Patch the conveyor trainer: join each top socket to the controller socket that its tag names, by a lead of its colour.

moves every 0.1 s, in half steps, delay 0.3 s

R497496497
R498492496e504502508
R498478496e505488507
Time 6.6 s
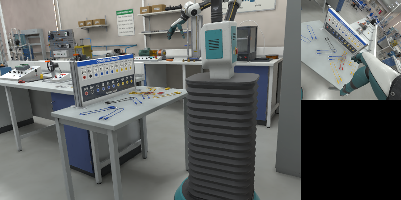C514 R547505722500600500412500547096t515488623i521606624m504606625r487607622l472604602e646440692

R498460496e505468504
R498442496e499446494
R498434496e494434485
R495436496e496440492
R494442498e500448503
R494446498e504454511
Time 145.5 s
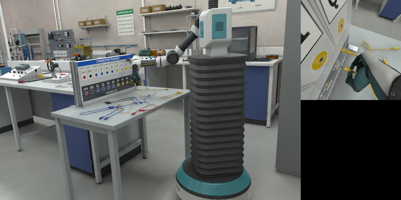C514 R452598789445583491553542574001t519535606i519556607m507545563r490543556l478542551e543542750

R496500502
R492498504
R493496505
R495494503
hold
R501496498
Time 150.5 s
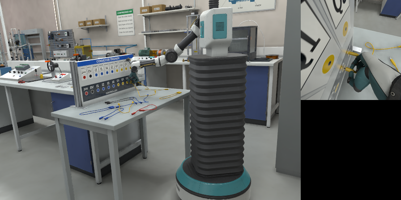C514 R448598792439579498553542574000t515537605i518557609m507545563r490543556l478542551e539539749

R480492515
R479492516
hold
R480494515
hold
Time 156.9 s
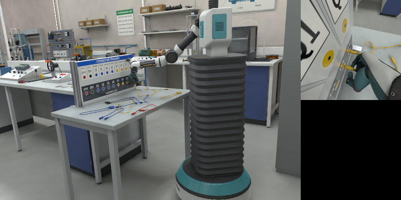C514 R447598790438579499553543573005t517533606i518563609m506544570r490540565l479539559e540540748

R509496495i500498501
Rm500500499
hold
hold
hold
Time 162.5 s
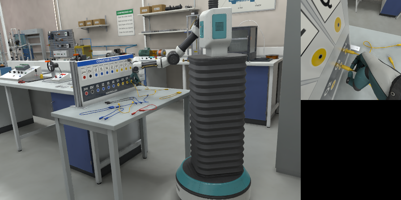C514 R450598789439579499553542574000t517536607i518557609m507544574r490541566l479539560e543543748

Rt501508495i502489494m500500497r500500497l500500497
Rt502512493i503487492l501500497
Rt501509495i502489494m500500497r500500497l501500497
Rt500505498i501493497m500500497r500500497l501501497
Rt500505498m500500497
Rt501507497i502491495m500500497r500500497l500500498
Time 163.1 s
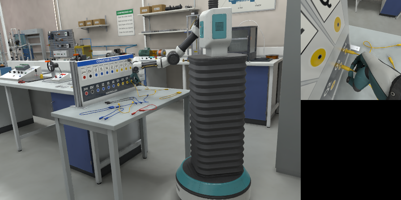C514 R450598789439579499553542574000t518538605i519553607m507544571r490541563l479539557e543543748

Rt501509495i502489493m500500497r500500497l500500498
R500494500t501509496i502490494m500500497l500500498
R497494500i502489493m500500497r500501497l500501498
R493492502t501511494i502488492m500500497
R489490504t501513493i502486491m500501498l500501499
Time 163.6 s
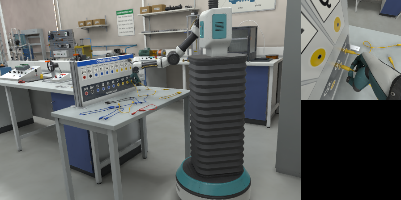C514 R450598789439579499553542574000t518538605i519553608m507544567r490540559l479540554e543543748

R485490506t502514492i503485490r499501499l500501499
R481488508t502514492
R480488509r499502499
R478486511
R477484512
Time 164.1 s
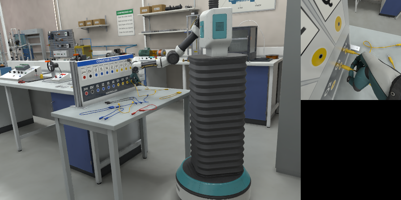C514 R450598789439579499553542573000t517540604i519553607m507545563r490542557l478541551e542542748

hold
hold
hold
hold
R491482505
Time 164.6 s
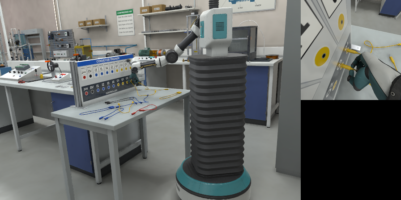C514 R449599790439580499554542573000t517541603i519552606m507545563r490543556l478542551e540540747

R496484502
R500486500
R504486498
R505486497t502512493i503485491
R503486497
Rt503513492i504485490
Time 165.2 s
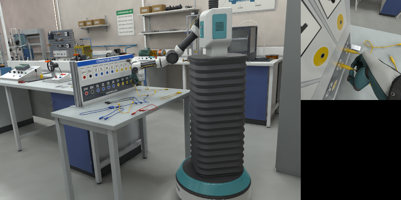C514 R449599790439579499553542573000t517541604i519552606m507545563r490543556l478542551e541542748

Rt503514491i504484489
hold
Rt502512492i503486490m500500501r500500501l500500501
R500488500t501503497i501496495m500500502r500499502l501499503
Rt501493501i499508499m499500506r500499505l501498507
Rt500489503i498512500m499499506r500498505l500498505
R504488501t500489503i499511499m500499505l500499503
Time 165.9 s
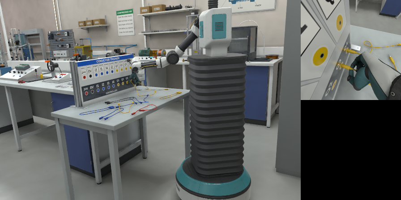C514 R449599789439579499553542574000t517542605i519551608m507545563r490543556l478542551e542543748

R510488503t500494501i499507499m500500503r500500502l500500502
R514486501t500498499i500504499m500500502r500500502
R517482501i500500501m500500504l501500502
R521474499503496497500i500498500r500500502
R527468496507488495500i500497500r500500502
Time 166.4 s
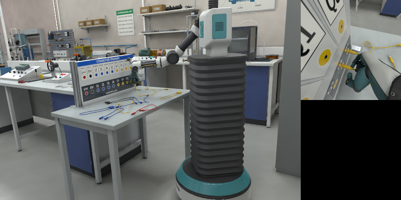C514 R449596790438579499552542574008t517531607i518565607m506544570r490541562l478539557e543543748

R536466488510478490500m500500501l500500501
R551468482513470484500
R562472478514466480500r500499501
R571478475512464479500
R573484477510464478500
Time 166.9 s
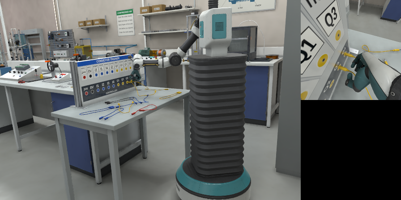C514 R454591789441581497549538579008t517530606i518564608m506544574r490541565l479539559e548547750

R571488482509462476500
R562486491510462478500
R553484501509464479500
R545484508509464479500
R538484513509462479500
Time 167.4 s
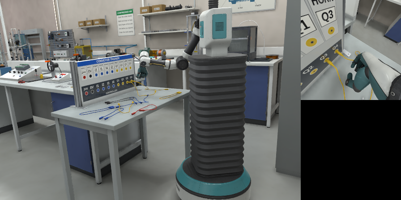C514 R470587784458590491529523593008t517531606i518564608m506544574r490540566l478539560e562555751

R533486516509462479500
R530490517509462479500
R527494517508462478500
R525498517505462478500
R523498519505464478500
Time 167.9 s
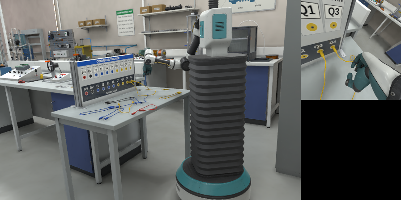C514 R481585786477597488502513599008t517531606i518564608m506544574r490540566l478539560e570557757

R525500517503464477500
R524500514503464477500
R524500514500464477500
R524502514500462477500
R524504514499464476500
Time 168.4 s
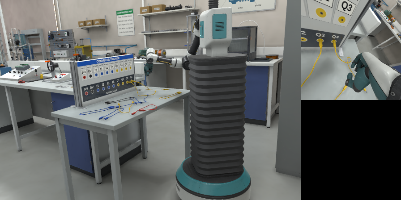C514 R488585791499599489473510596008t517531606i518564608m506544574r490540566l478539560e574556765

R526504513499464476500
R527504511499464476500
R528504510497464475500
R528506510496464476500
R530506511494464475500
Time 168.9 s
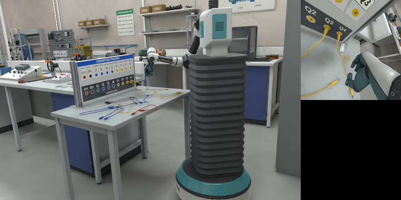C514 R495586795521597492449518584008t517531606i518564608m506544574r490540566l478539560e576554771

R530504511493464477500
R528502510493464477500
R527500509492464478500
R527500509492464478500
R528498510490464477500
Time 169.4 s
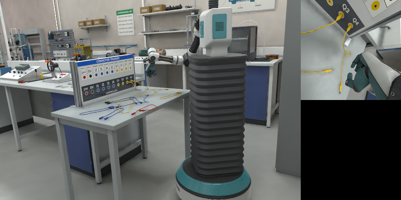C514 R502588798542591498431533565008t517531606i518564608m506544574r490540566l478539560e578551777

R529500508490464477500
R528500510489464478500
R529500508488464480500
R531500509488464480500
R532500508486464479500
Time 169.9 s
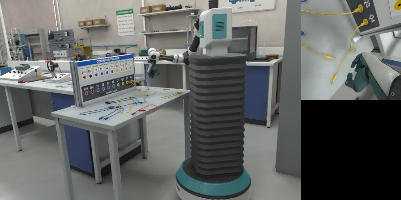C514 R509588801557582507423550540008t517531606i518564608m506544574r490540566l478539560e579548782

R532500508485464480500
R534502509485464480500
R534502509484464482500
R534502509482466481500
R534502509482466481500
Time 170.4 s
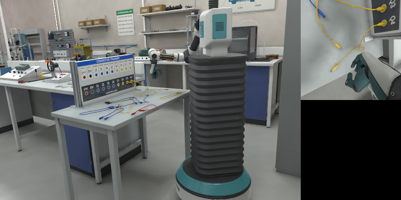C514 R517589804567572518426566511008t517531606i518564608m506544574r490540566l478539560e581545787

R535502510481466482500
R537502509481466482500
R535500510480466484500
R537502509478466482500
R538502510477466484500
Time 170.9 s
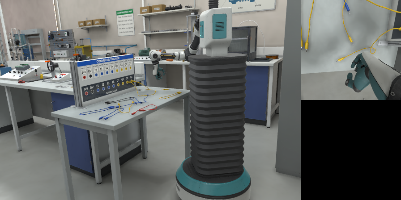C514 R525590807571565528438576481008t517531606i518564608m506544574r490540566l478539560e583542791

R538502510476468486500
R538502510476468486500
R538502510476468486500
R538502510473468486500
R538500513472468487500
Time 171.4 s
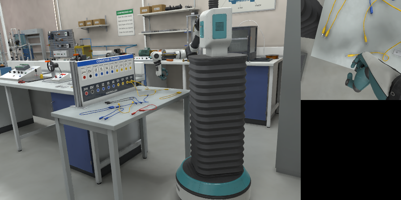C514 R533591811570561537458577452008t517531606i518564608m506544574r490540566l478539560e586538795

R538500513470470489500
R540500514470470489500
R541500513469470491500
R541500513469472493500
R541500513468472495500
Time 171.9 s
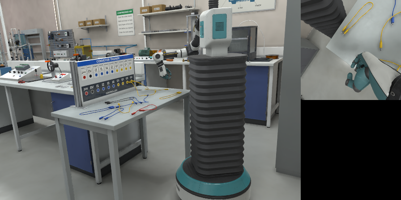C514 R541592814567562542480569430008t517531606i518564608m506544574r490540566l478539560e589534799

R541502515465474495500
R543502517465474495500
R545500518466476498500
R546498516464476500500
R546498516464478500500
